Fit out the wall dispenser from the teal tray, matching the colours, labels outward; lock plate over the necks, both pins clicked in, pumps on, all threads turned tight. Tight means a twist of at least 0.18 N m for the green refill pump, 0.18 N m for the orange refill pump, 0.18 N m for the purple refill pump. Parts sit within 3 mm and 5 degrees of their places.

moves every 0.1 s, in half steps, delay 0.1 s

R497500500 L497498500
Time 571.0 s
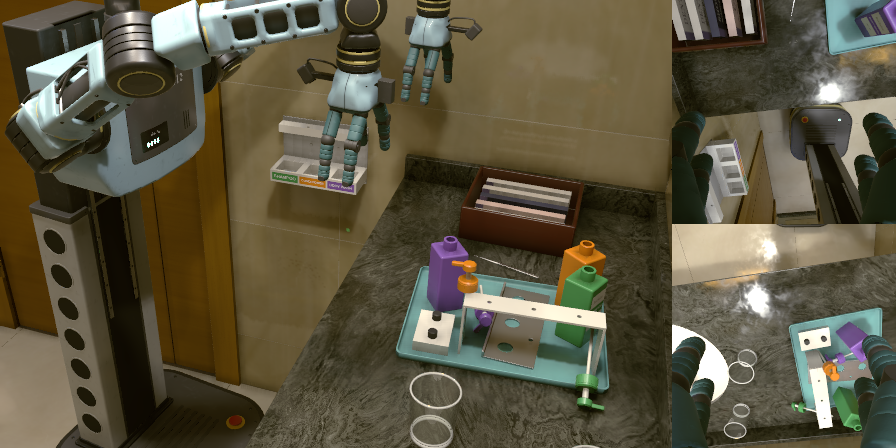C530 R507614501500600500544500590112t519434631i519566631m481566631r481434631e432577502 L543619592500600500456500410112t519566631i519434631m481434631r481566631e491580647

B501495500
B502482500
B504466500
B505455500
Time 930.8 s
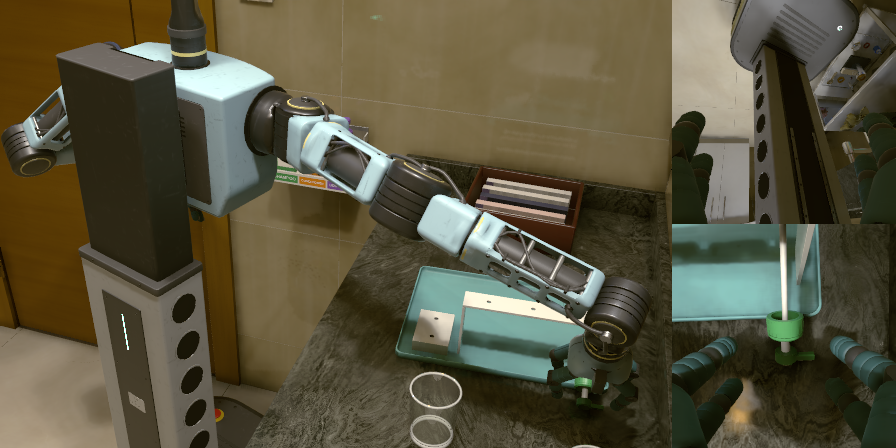C530 R595693466511592538596500472068t519458631i519542631m481541631r481458631e526623483 L406712626506583444599488493112t519566631i519434631m481434631r481566631e339665615

R504532516
hold
hold
hold
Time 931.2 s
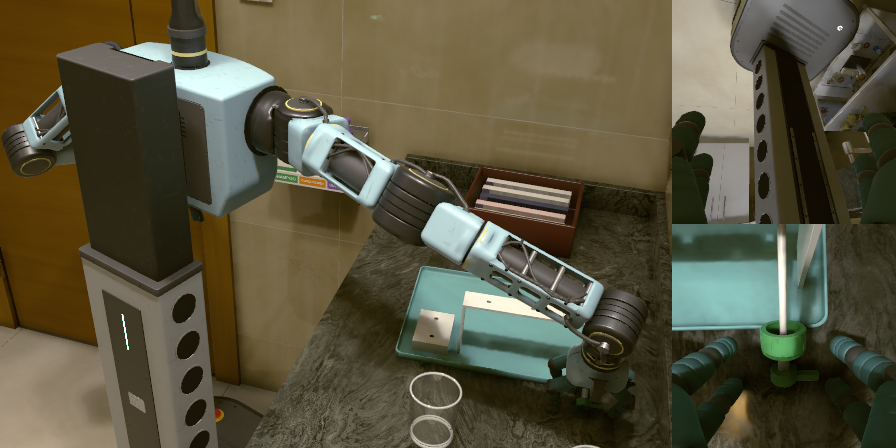C530 R596697467511592538596500473068t519458631i519542631m481541631r481458631e527625484 L406712626506583444599488493112t519566631i519434631m481434631r481566631e339665615

hold
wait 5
Rt500518500i500484500
Rt500524500i500480500
Rt500520500i500481500
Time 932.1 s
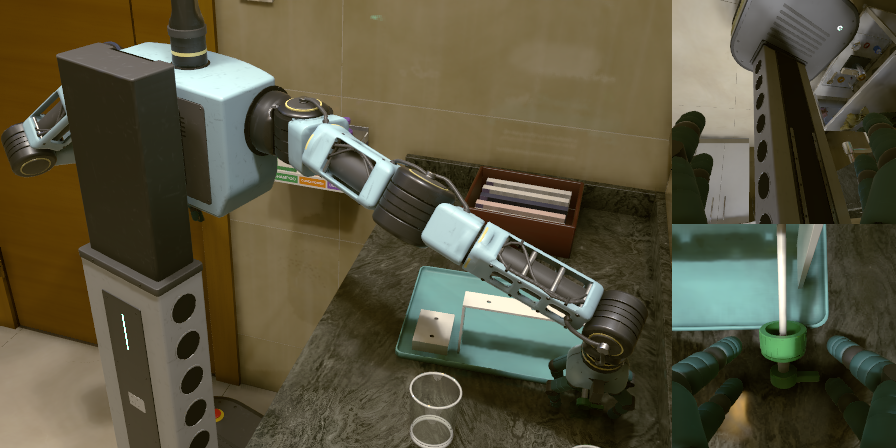C530 R596697467511592538596500473036t519476631i519528631m481541631r481458631e527625484 L406712626506583444599488493112t519566631i519434631m481434631r481566631e339665615

Ri500487500
Ri500491500
Rt500505499i500486498
Rt500508498i500485497
Rt500510498i500486497
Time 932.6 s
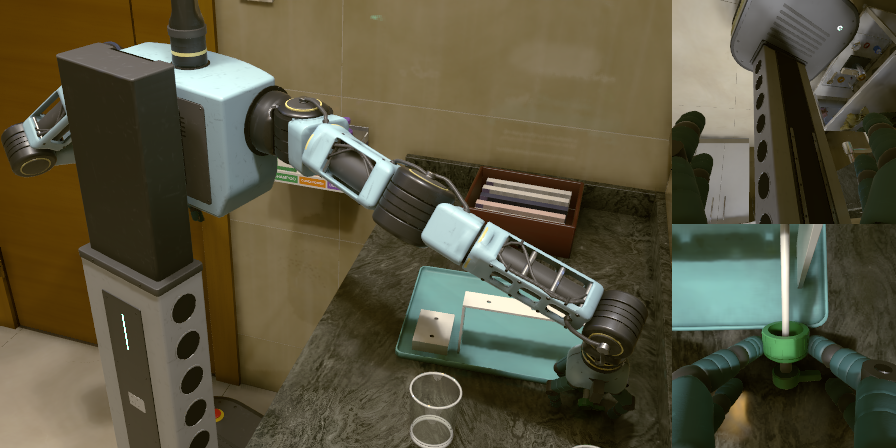C530 R596697467511592538596500473028t519479632i519523632m481541631r481458631e527625484 L406712626506583444599488493112t519566631i519434631m481434631r481566631e339665615

Rt500512497
Rt500514496
Rt500515495
R499500501
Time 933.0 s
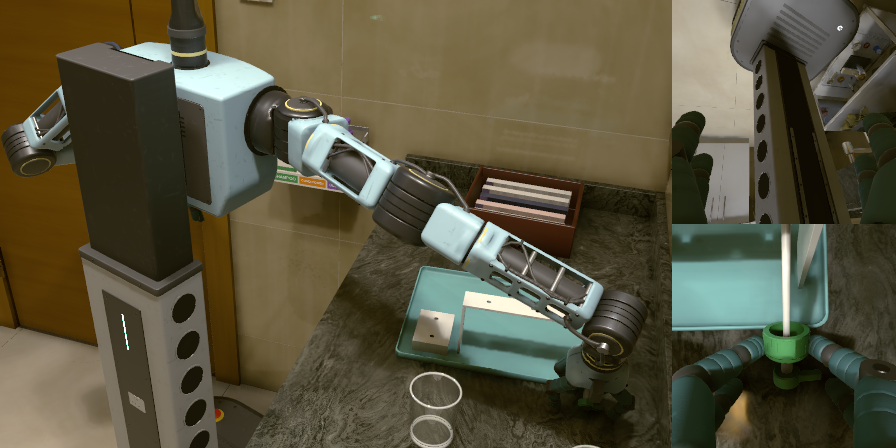C530 R596697467511592538596500473027t519481632i519524633m481541631r481458631e527625484 L406712626506583444599488493112t519566631i519434631m481434631r481566631e339665615

hold
hold
R499496499
R497492497
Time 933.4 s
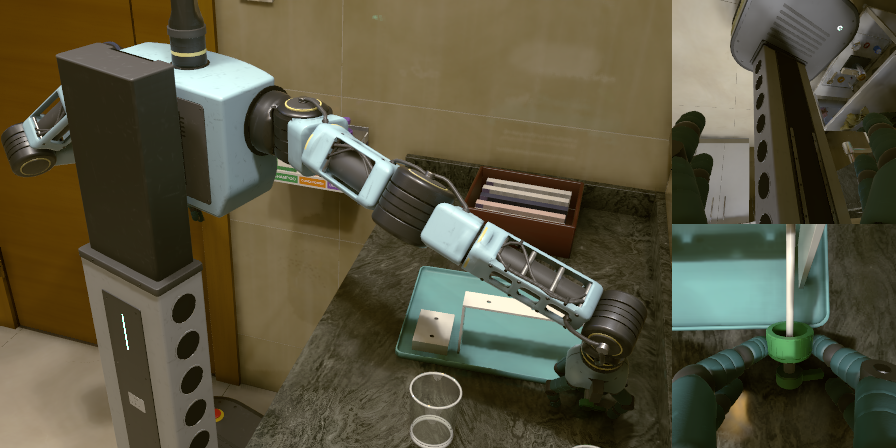C530 R595697467511592538596500473027t519483631i519526634m481541631r481458631e527625484 L406712626506583444599488493112t519566631i519434631m481434631r481566631e339665615

R495490491
R490490490
R488490487
R485490484
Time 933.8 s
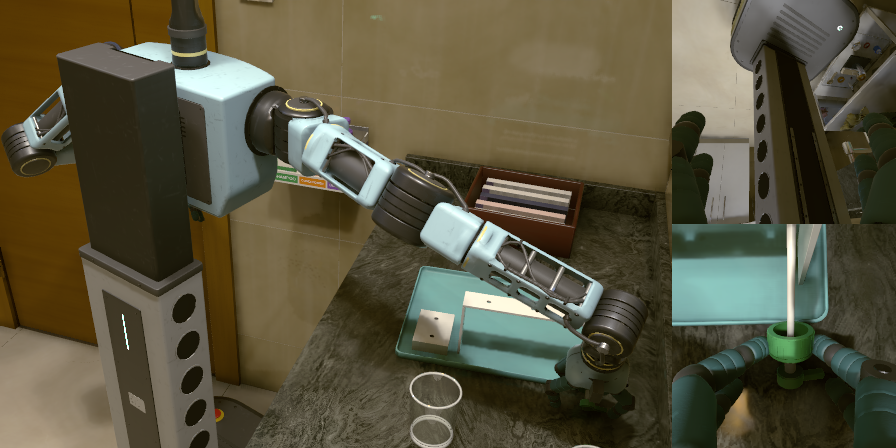C530 R594696466511592538596500473027t519484631i519526634m481541631r481458631e526624483 L406712626506583444599488493112t519566631i519434631m481434631r481566631e339665615

R481490482496496501500
R474490478493490501500
R470490476489486502500
R465488475489484502500
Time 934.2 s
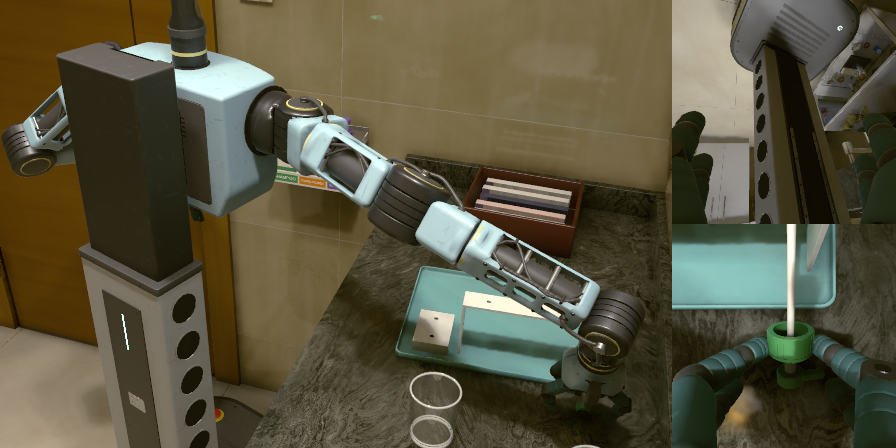C530 R591695462509593536597500476027t519484631i519526634m481541631r481458631e524623482 L406712626506583444599488493112t519566631i519434631m481434631r481566631e339665615

R463488475487482504500
R460486475486480502500
R457486477486478502500
R455484479486478502500
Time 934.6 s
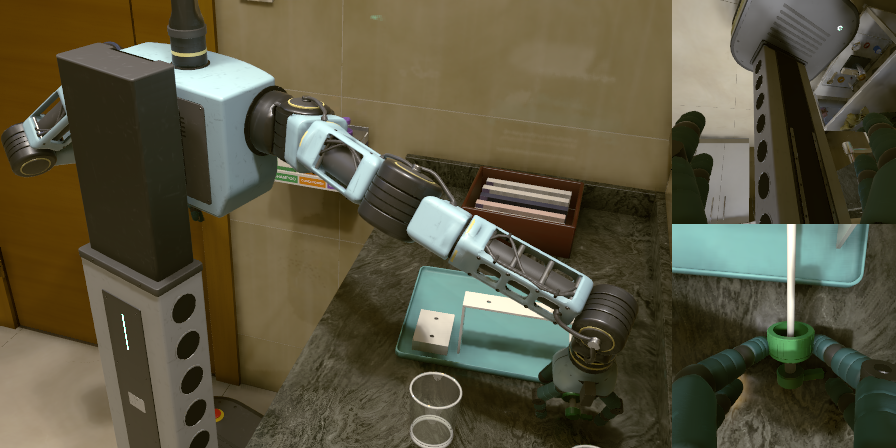C530 R585693458504596529599500488027t519484631i519526634m481541631r481458631e520619480 L406712626506583444599488493112t519566631i519434631m481434631r481566631e339665615

R457478486487476501500
R459472492487476501500
R462468497487474501500
R460462501487472501500
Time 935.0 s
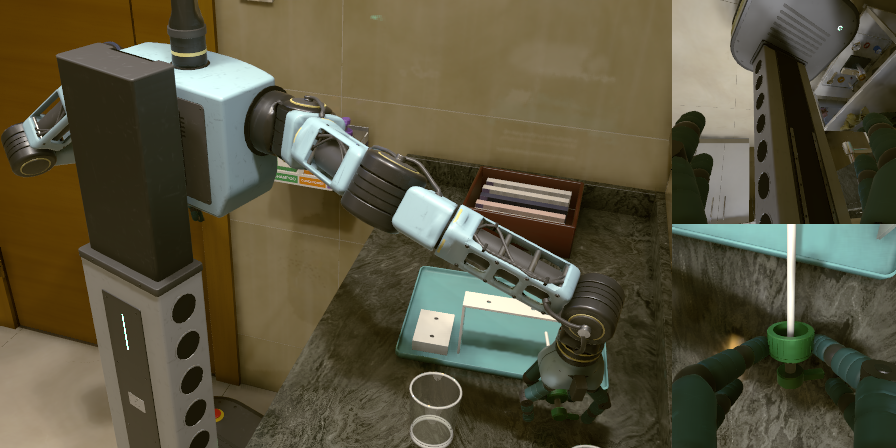C530 R579690456500597523600500499027t519484631i519527634m481541631r481458631e514614477 L406712626506583444599488493112t519566631i519434631m481434631r481566631e339665615

R451444512485464498500
R443424524485458498500
R448420543487460501500
R461426564494466505500
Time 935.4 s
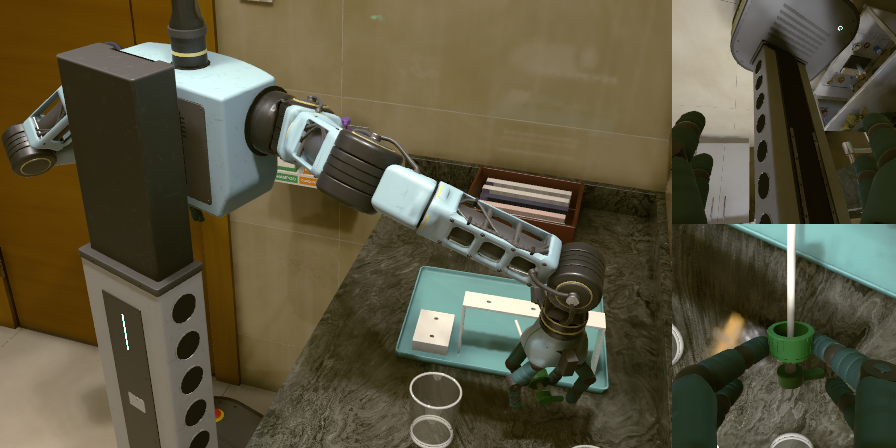C530 R571679459497599514598500521027t519484631i519527634m481541631r481458631e504604475 L406712626506583444599488493112t519566631i519434631m481434631r481566631e339665615

R482436598501466513500e488448511
R497444631505460520500
R503448656505452523500
R503452670502448526500
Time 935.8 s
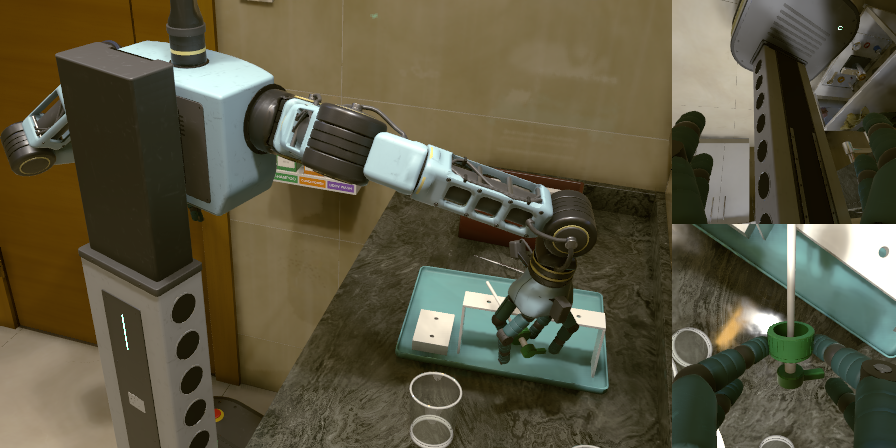C530 R569671475487598513592507538027t519484631i519527634m481541631r481458631e504596477 L406712626506583444599488493112t519566631i519434631m481434631r481566631e339664615

R497458678498444521500
R490464682495442518500
R482474686495440513500
R478482690497440508500
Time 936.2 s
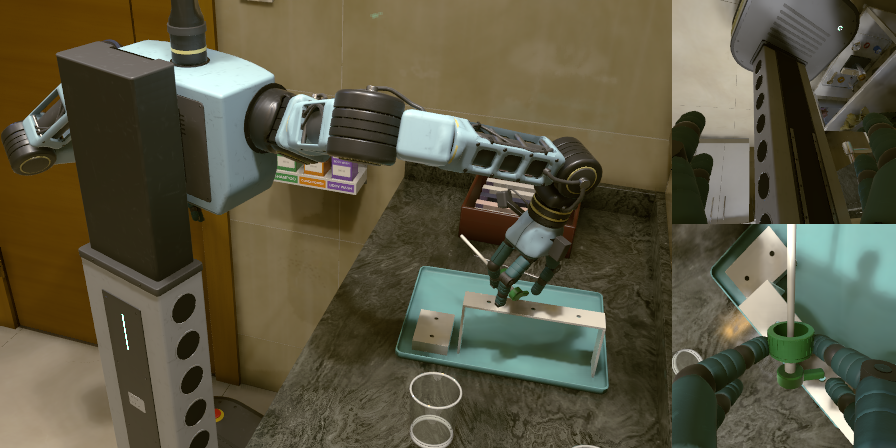C530 R568665502475597504575517563027t519484631i519527634m481541631r481458631e511593481 L406712626506583444599488493112t519566631i519434631m481434631r481566631e339664615

R472490690499440501500
R467492690499440496500
R461494690500440489500
R457492688501440483500
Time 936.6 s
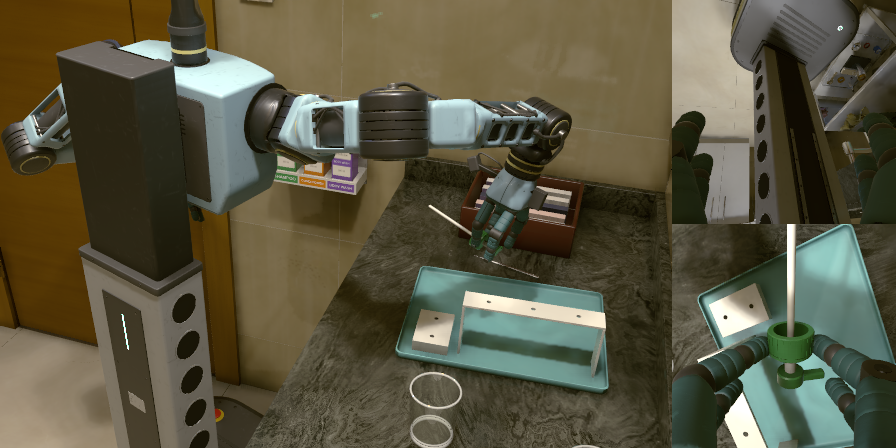C530 R564663534477597492548518586027t519484631i519527634m481541631r481458631e521595485 L406712626506583444599488493112t519566631i519434631m481434631r481566631e339664614

R451492685504440477500
R447492684507442475500
R441490683511442471500
R437488682514444468500
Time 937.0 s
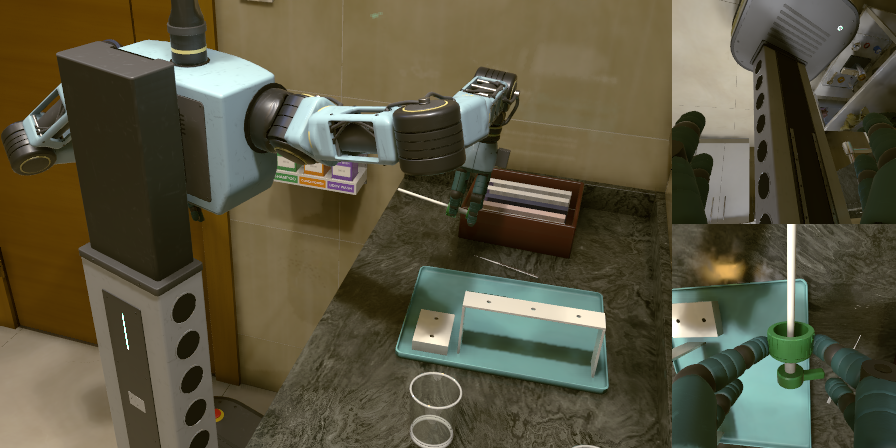C530 R556662562494599489521513597027t519484631i519527634m481541631r481458631e535605494 L406712626506583444599488493112t519566631i519434631m481434631r481566631e339664614

R433486680520444465500
R429484676523446463500e587656652
R425482674527448461500e567618662
R419478671530448459500e548568666
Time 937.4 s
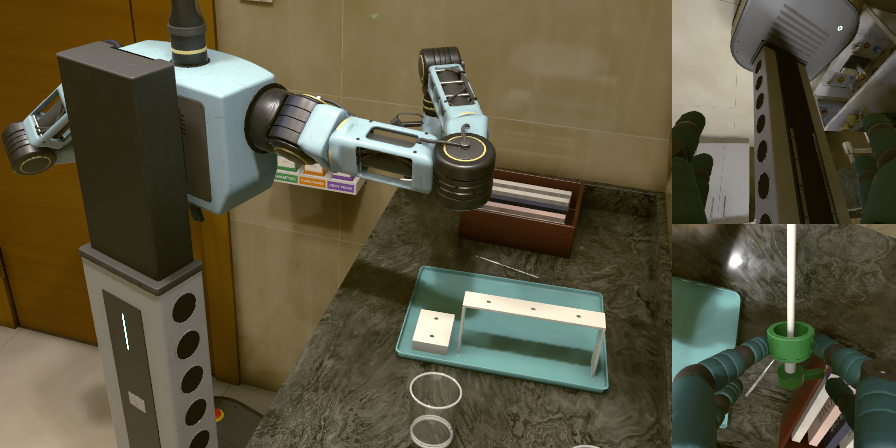C530 R546661589514599500493501600027t519484631i519527634m481541631r481458631e550628514 L406712626506583444599488493112t519566631i519434631m481434631r481566631e339664615

R412474670534448457500e534518657
R408472665537448457500e523494645
R404472661540448457500e509490645
R401470655542450458500
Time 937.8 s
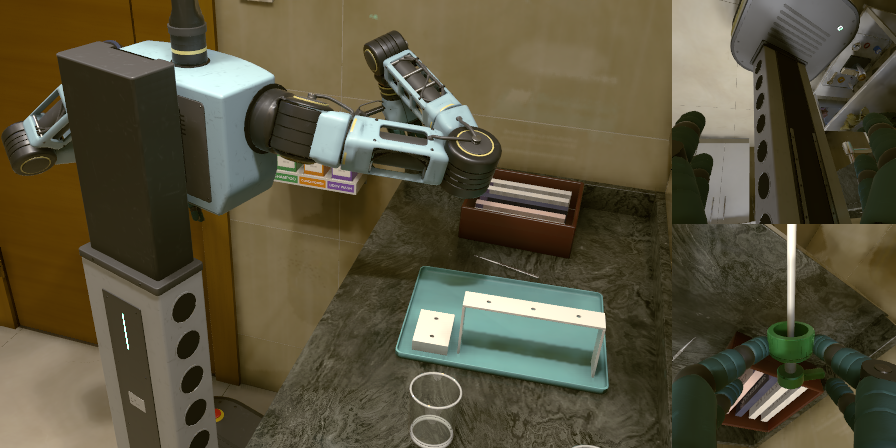C530 R535657612531593521469489594027t519484631i519527634m481541631r481458631e554630538 L406712626506583444599488493112t519566631i519434631m481434631r481566631e339664615

R396468649544450456500
R390466646547452456500
R383462639550454454500
R379460635553458454500
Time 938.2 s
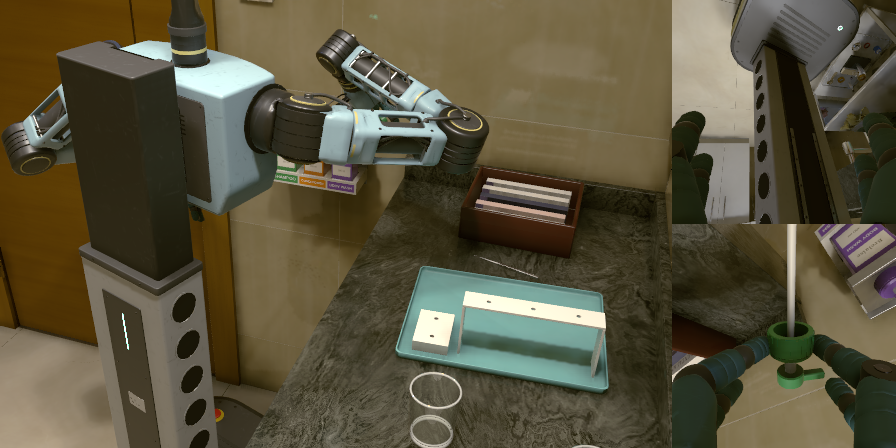C530 R517651639543573553440479577027t519484631i519527634m481541631r481458631e551631560 L406712626506583444599488493112t519566631i519434631m481434631r481566631e339664614

R373456627553462451500e440488630
R367454621554466447500e429478629
R362452616553472440500e408470636
R359452607553480431500e386462636
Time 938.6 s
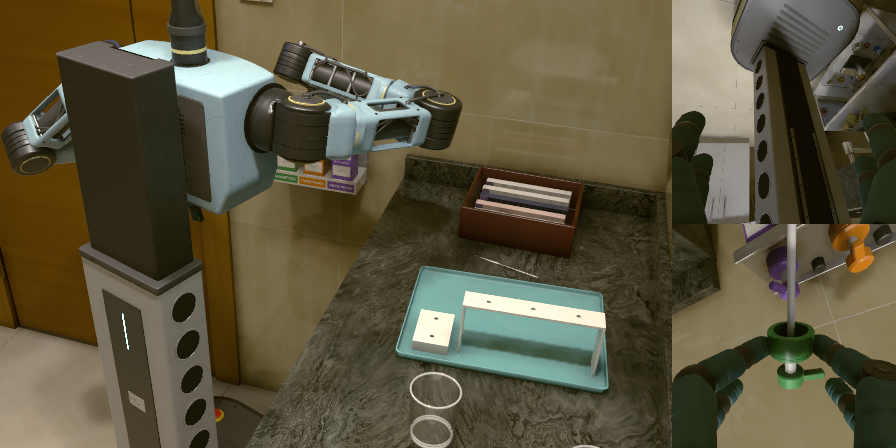C530 R500645656548546575424479562027t519484631i519527634m481541631r481458631e541628581 L406712626506583444599488493112t519566631i519434631m481434631r481566631e339664614

R355452594552490424500e365468631
R359456577551498422500e353476615
R381478551542502436500e365486587
R414504528531502454500e401502555
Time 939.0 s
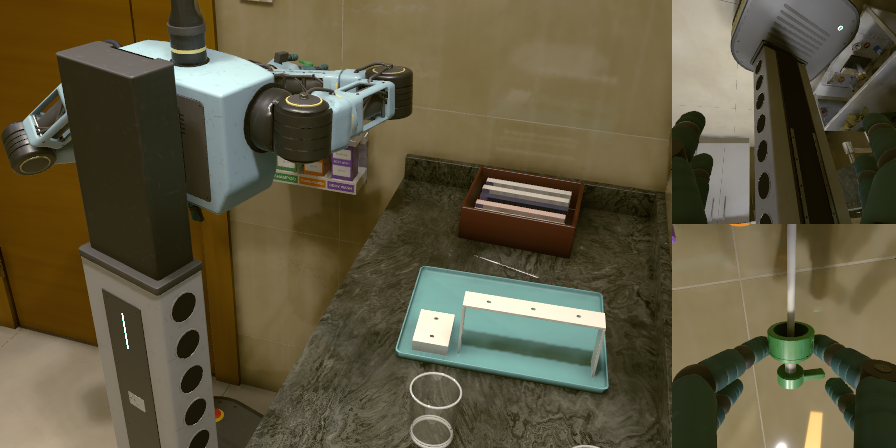C530 R477637671556501583417497556027t519484631i519527634m481541631r481458631e520624599 L406712627506583444599488493112t519566631i519434631m481434631r481566631e339664614

R450514511518502472500
hold
hold
hold
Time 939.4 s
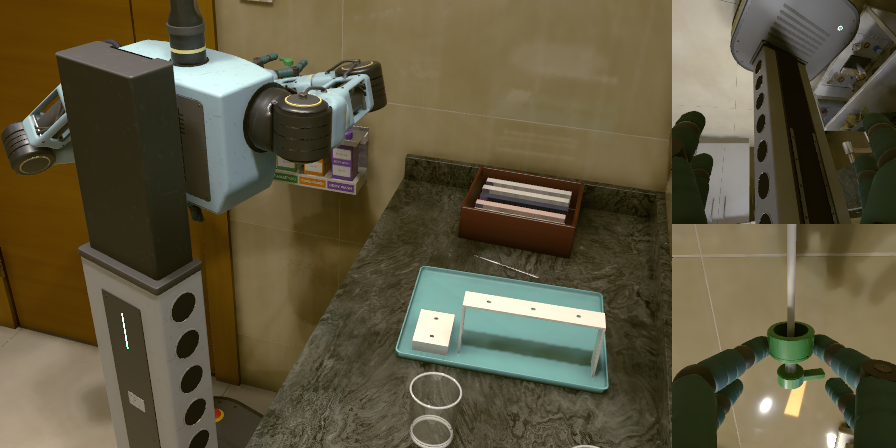C530 R473639672556492582418501557027t519484631i519527634m481541631r481458631e512625603 L406712627506583444599488493112t519566631i519434631m481434631r481566631e339664614

hold
R500500497
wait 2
R502500496
R502500493
hold
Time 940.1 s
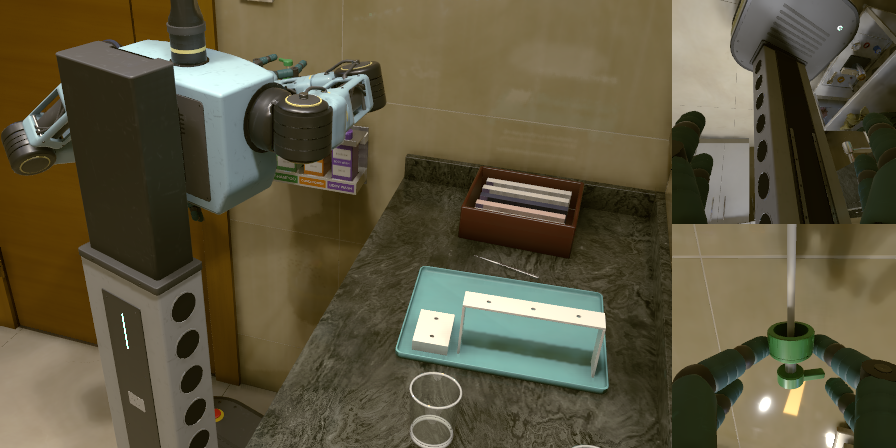C530 R473639671556492582418501557027t519484631i519527634m481541631r481458631e512625603 L406712627506583444599488493112t519566631i519434631m481434631r481566631e339664614

hold
R502498496
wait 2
R500506494503500500500
R499516493
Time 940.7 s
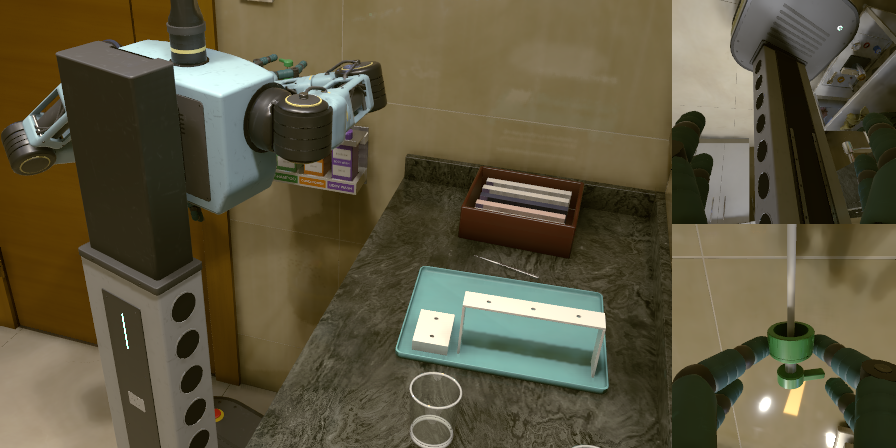C530 R473639671556492582418501557027t519484631i519527634m481541631r481458631e512625603 L406712627506583444599488493112t519566631i519434631m481434631r481566631e339664614

R499524493
R497528494503500500500
R499530496
R500530497
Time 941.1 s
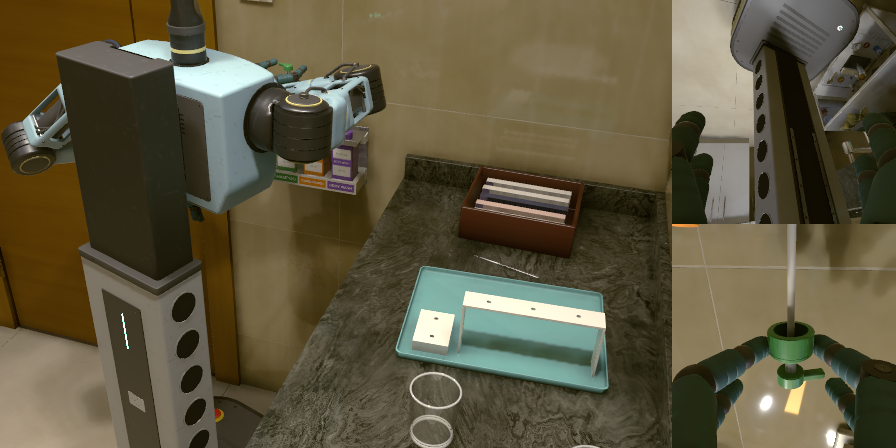C530 R472643671556491582418500557027t519484631i519527634m481541631r481458631e512628603 L406712627506583444599488493112t519566631i519434631m481434631r481566631e339664614

R500532497
R500530497
R500522497
hold
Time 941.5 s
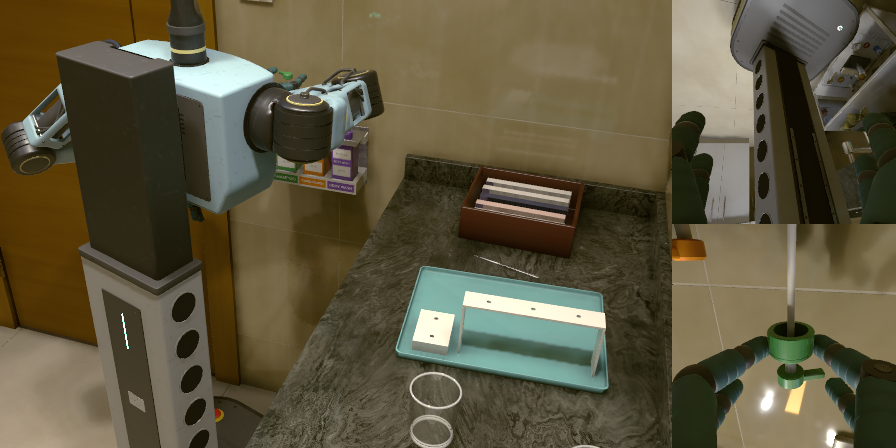C530 R472648671556490582418500557027t519484631i519527634m481541631r481458631e511630603 L406712627506583444599488493112t519566631i519434631m481434631r481566631e339664614

hold
hold
hold
R502520496
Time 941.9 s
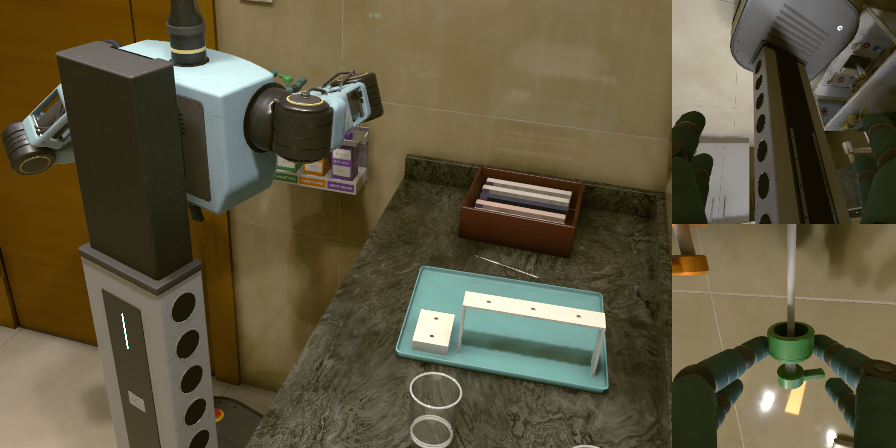C530 R472649671556490582418500557027t519484631i519527634m481541631r481458631e511631603 L406712627506583444599488493112t519566631i519434631m481434631r481566631e339664614

R502542496
R500562497499500501500
R500568497e492552491
R500568497e495560486
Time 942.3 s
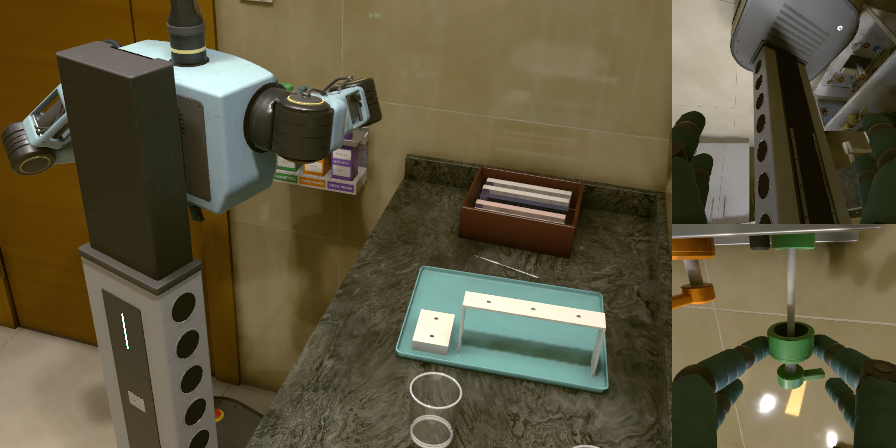C530 R473656671556491582418500557027t519484631i519527634m481541631r481458631e509635603 L406712627506583444599488493112t519566631i519434631m481434631r481566631e339664614

R500562497e496566481
R500546497
hold
hold
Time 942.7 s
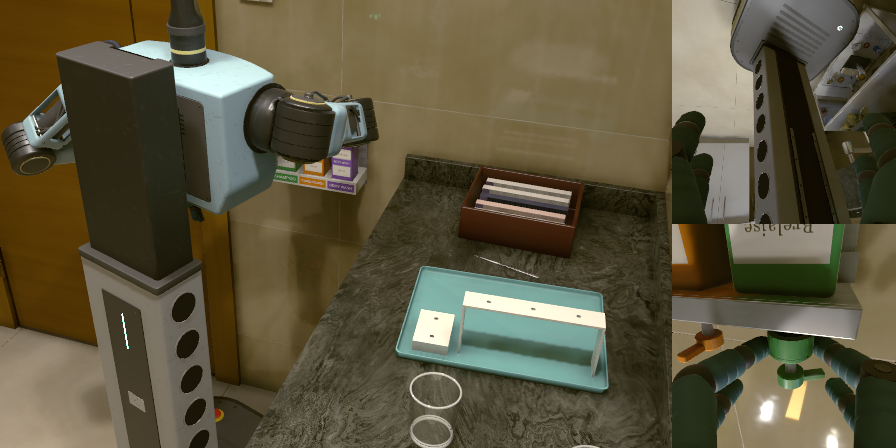C530 R473665671556491582418500557027t519484631i519527634m481541631r481458631e509643600 L406712627506583444599488493112t519566631i519434631m481434631r481566631e339664614

hold
hold
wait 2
R500502497
R499504496e502514493
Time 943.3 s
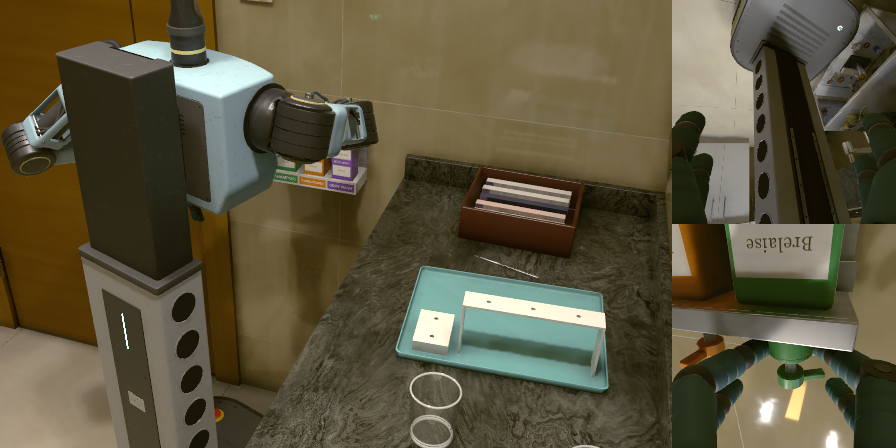C530 R473665671556491582418500557027t519484631i519527634m481541631r481458631e509644600 L406712627506583444599488493112t519566631i519434631m481434631r481566631e339664614

R499508496e502522490
R500510497e502526487
R500512497e500524489
R500510497e500524489
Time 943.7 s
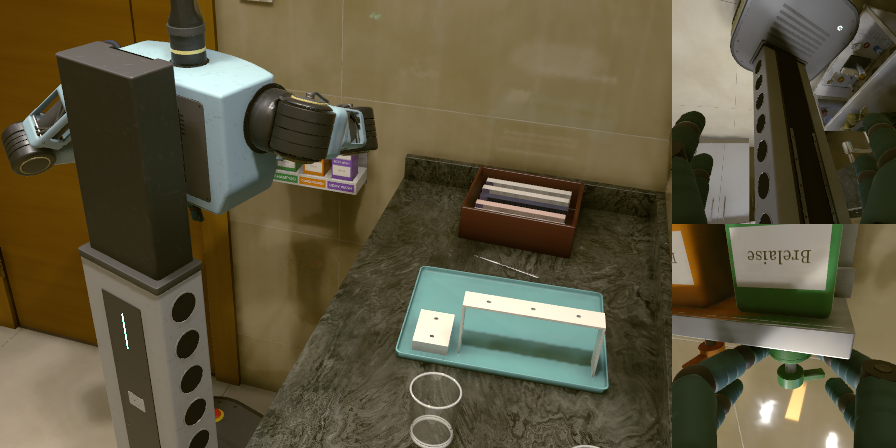C530 R472667671556491582418500557027t519484631i519527634m481541631r481458631e509647599 L406712627506583444599488493112t519566631i519434631m481434631r481566631e339664614

R500512497e500522489
R500510497e500522489
Re500516492
R500498497e500496503
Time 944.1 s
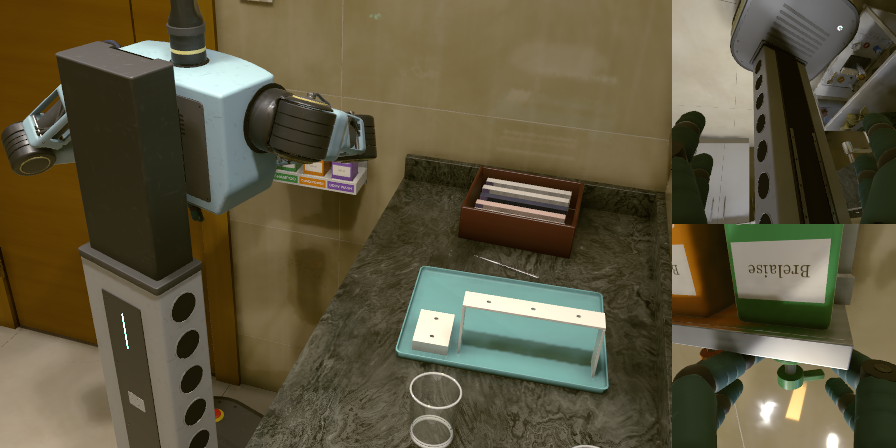C530 R472668671556491582418500557027t518484631i519527634m481541631r481458631e509650597 L406712626506583444599488493112t519566631i519434631m481434631r481566631e339664614

hold
hold
R500498497
hold
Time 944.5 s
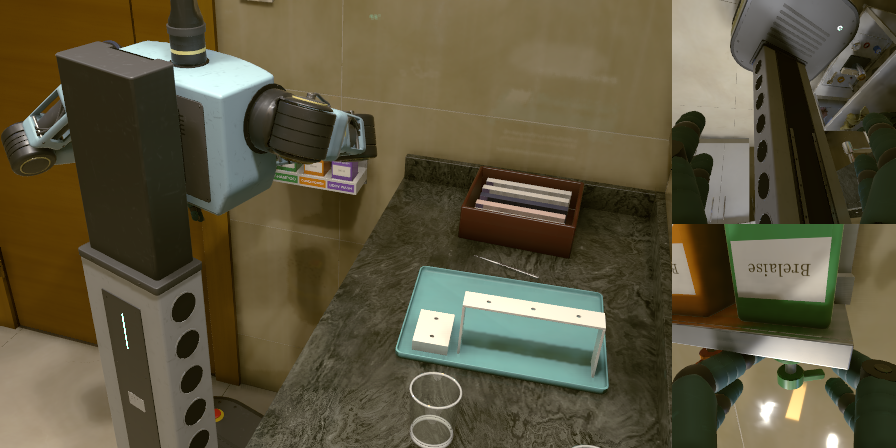C530 R472667671556491582418500557027t519484631i519527634m481541631r481458631e509649598 L406712627506583444599488493112t519566631i519434631m481434631r481566631e339664615

hold
Rt500499500i500490498
Rt500499500i500499500e500506497
Rt500498500i500502500m500502500r500498500
R500500497t500497500i500505500m500505500r500495500
Rt500487500i500513498m500509500r500491500
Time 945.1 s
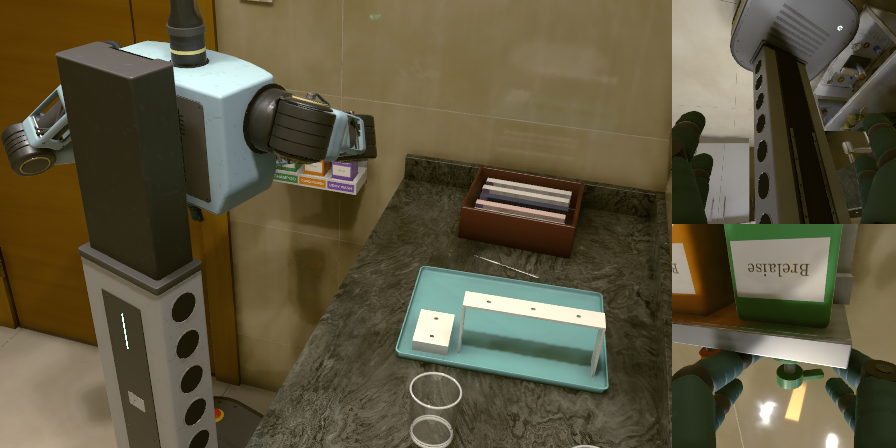C530 R472668671556491582418500557034t519480631i519530634m481544631r481456631e509650597 L406712627506583444599488493112t519566631i519434631m481434631r481566631e339664614

Rt500479500i500515497m500510500r500490500
Rt500483500i500510498m500505500r500495500
Ri500503499m500498500r500502500
R500498497i500499499m500493500r500506500e502506496
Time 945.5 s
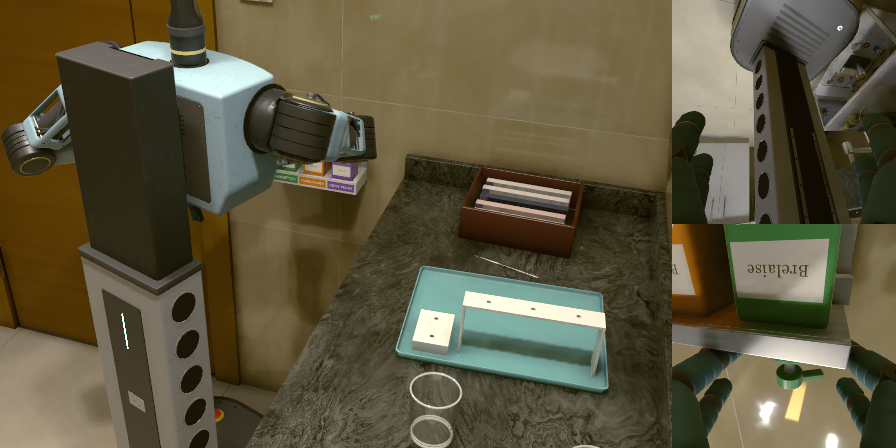C530 R472668671556491582418500557063t519462631i519541632m481550631r481450631e509650597 L406712627506583444599488493112t519566631i519434631m481434631r481566631e339664614

R499498499m500491500r500509500e499512493
Rm500491500r500509500e499516490
R497498500i500499500
R497498500e497518491
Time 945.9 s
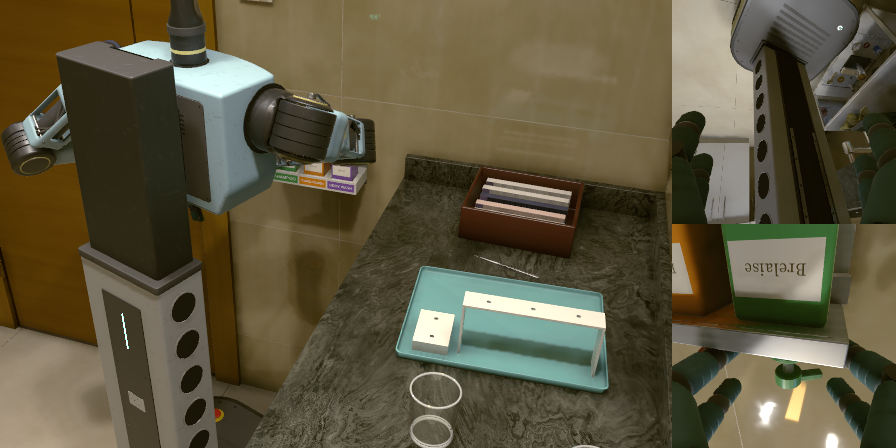C530 R472667671556491582418500557062t519461631i519540631m481540631r481460631e509652596 L406712627506583444599488493112t519566631i519434631m481434631r481566631e339664614

R496498501e496518490
R496500498e496520490
R493498493e496520490
R492498486e498520489
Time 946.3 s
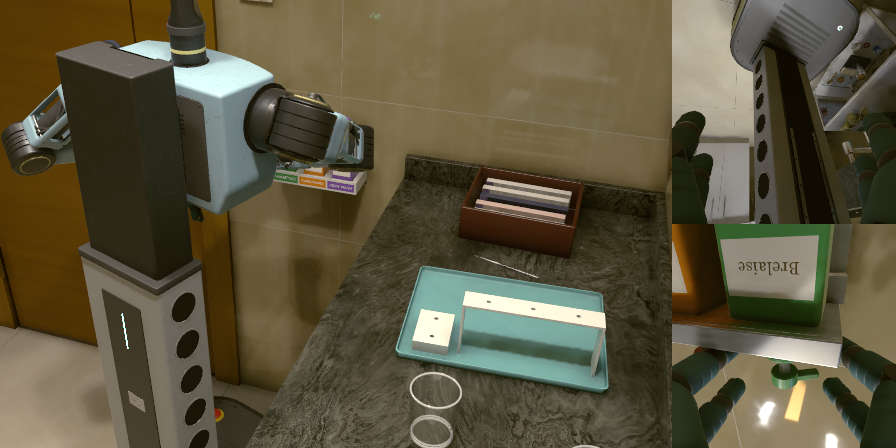C530 R471667671556491582418500557062t519461631i519539631m481539631r481460631e508655595 L406712627506583444599488493112t519566631i519434631m481434631r481566631e339664614

R488498478e496522487
R485498475e493522487
R481498471e492522486
R483496473e492520488
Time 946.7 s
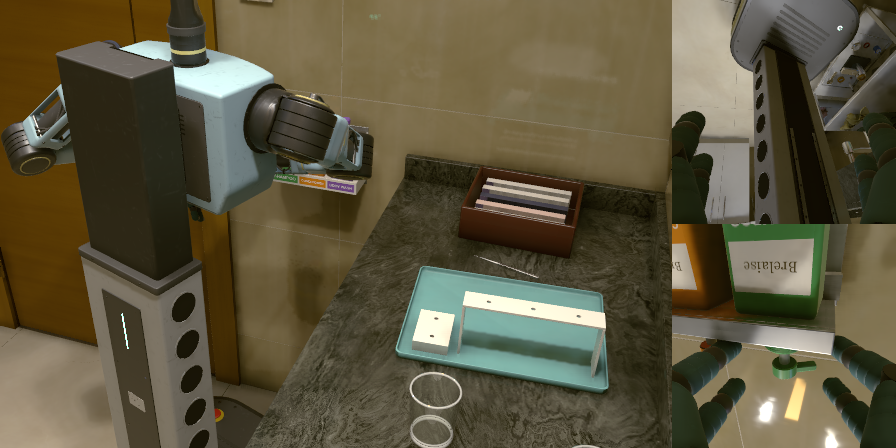C530 R469667668556492582418500557062t519461631i519539631m481539631r481460631e507658593 L406712627506583444599488493112t519566631i519434631m481434631r481566631e339664614

hold
R493498487
hold
hold
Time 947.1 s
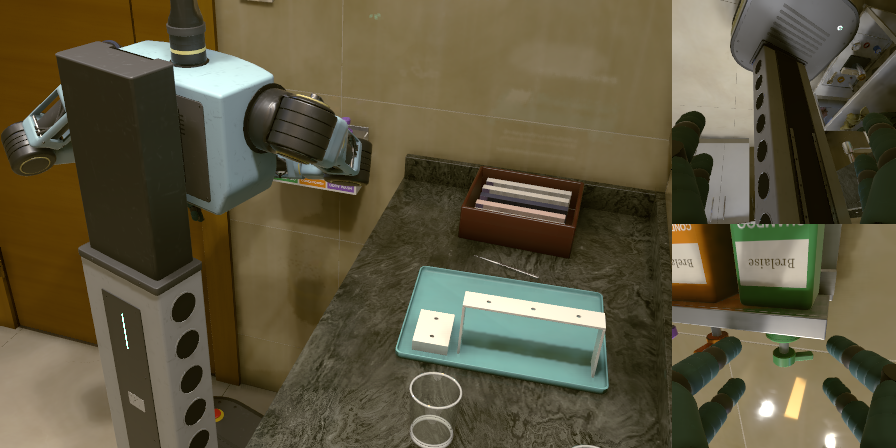C530 R467667666556491582418500557062t519461631i519539631m481539631r481460631e506660592 L406712627506583444599488493112t519566631i519434631m481434631r481566631e339664615

R500498497
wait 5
R500482506487500507500t500511500i500489500m500489500r500511500e500504497
R501466516470500515500t500512500i500488500m500488500r500512500e499506496
R509456530440502529500t500501500i500498500m500498500r500502500
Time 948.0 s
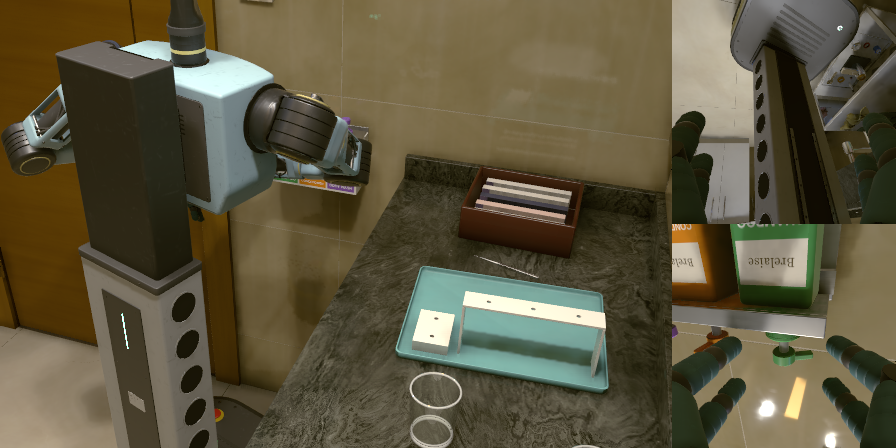C530 R468665667557497582418501557048t519469631i519532631m481533631r481467631e506660592 L406712627506583444599488493112t519566631i519434631m481434631r481566631e339664615

R514456542416504542500t500512497i500480495m500480495r500520495
R517464539399506556500t500503500i500496500m500496500r500504500e458472534
R515470530392508566500t500515497i500480495m500480495r500520495e443452548
R512480519391512574500t500498501i500505501m500505501r500496501e453420558
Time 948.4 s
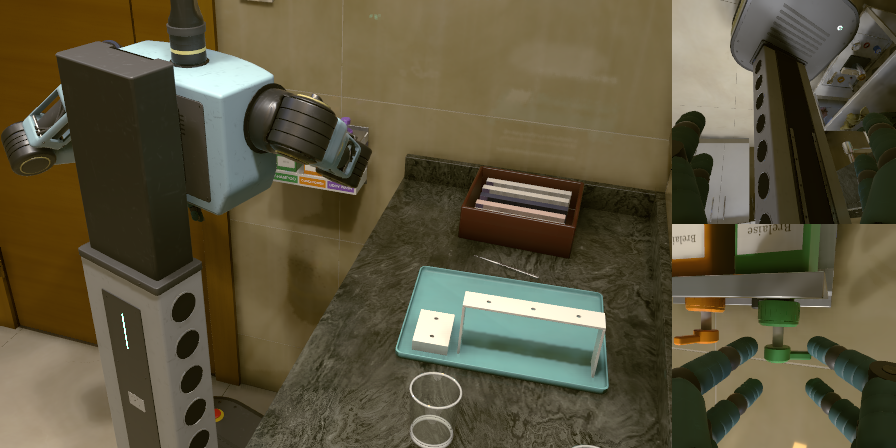C530 R470661673554549568419508559029t519476630i519522630m481522630r481478630e501657596 L406712627506583444599488493112t519566631i519434631m481434631r481566631e339664615

R511486509394516583500r500495501e477388560
R513488502404518587500t500493501m500509502e497376555
R513490496412520588500e507382540
R511490495429518577500t500499500e508402526
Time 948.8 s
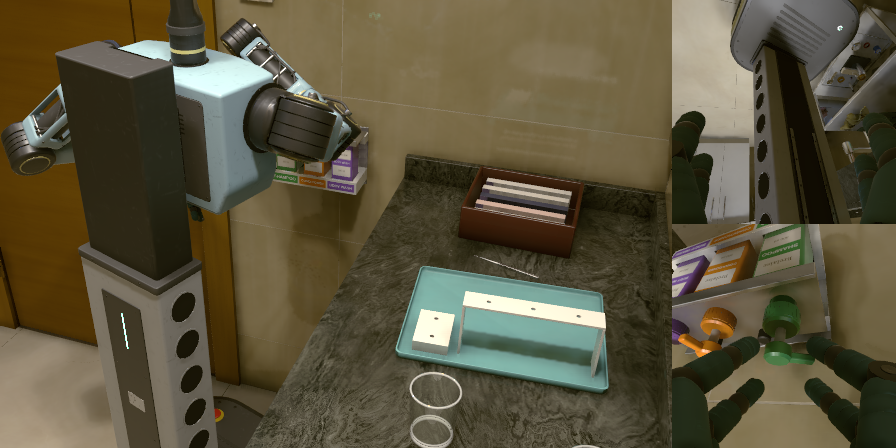C530 R472661674532590530421507561037t519473631i519526630m481526630r481475631e499640604 L406712627506583444599488493112t519566631i519434631m481434631r481566631e339664614

R509494495448516562500e504426519
R504494496467510541500e501450510
hold
hold
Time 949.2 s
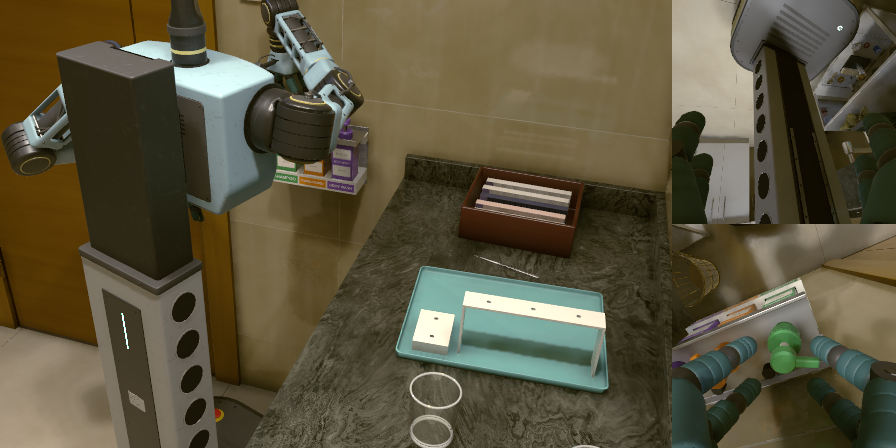C530 R473660673502600501425501566038t519473631i519527631m481527631r481474631e499631606 L406712627506583444599488493112t519566631i519434631m481434631r481566631e339664614

hold
hold
hold
R500514497501504499500t500504500i500496500m500496500r500504500e504502499
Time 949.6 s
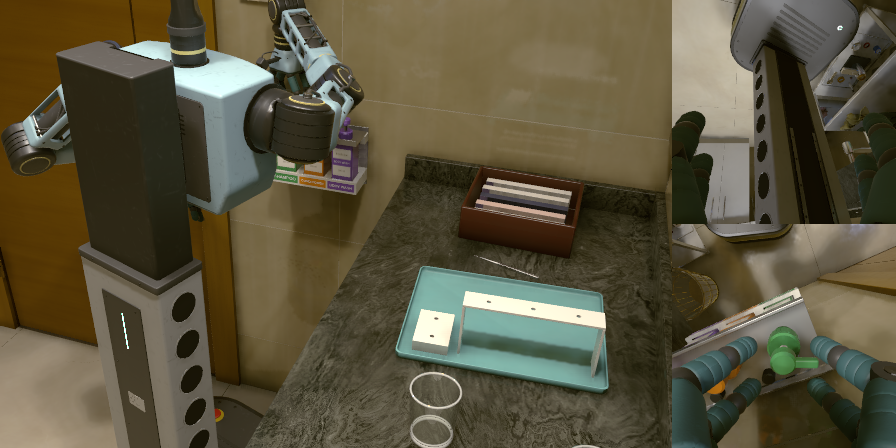C530 R473660673500600499425500567038t519473631i519527631m481527631r481474631e499630606 L406712627506583444599488493112t519566631i519434631m481434631r481566631e339664614

R502528496501508499500e511506498
R502538496t500504500e516506496
R502540496t500503499i500495499m500495499r500505499e516506496
R502540496t500512496i500482494m500482494r500518494e514504498
